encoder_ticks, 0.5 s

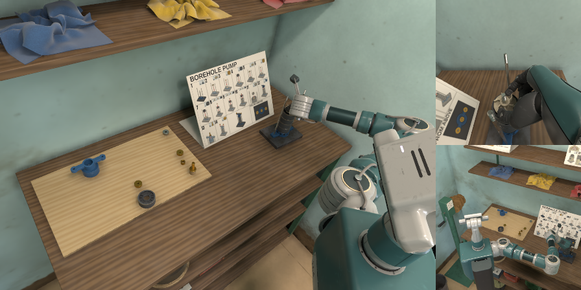R joints 90 133 -101 114 -148 80 -30, 122 -726 163, 36 -53 -77, -82 -57 0, 15, tips 15 26 124, 16 68 126, 6 45 63, -10 43 56, -22 41 51. Torso joints 767. Base. Camera 340 260 886, 4 -69 -72, -98 -18 12
3067,3563,897,3341,364,2962,1711,15,15,26,124,16,68,126,6,45,63,-10,43,56,-22,41,51,767,0,0,2048

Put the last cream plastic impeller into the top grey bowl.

3066,3561,890,3343,356,2961,1718,22,14,20,125,15,73,125,6,43,73,-10,40,66,-21,39,57,767,0,0,2048
